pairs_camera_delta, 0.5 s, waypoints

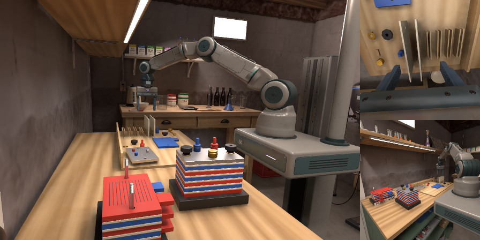R -189 -65 1283, -6 97 23, -96 1 -29, 80. Base. Camera 1180, 4 -98 -17

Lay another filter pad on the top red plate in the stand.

position x=+0 y=+28 z=+0 rotation rx=+28.8 ry=-0.3 rz=+8.7 grip=-65 | base forward=+0 left=+0 turn_left=+0.0
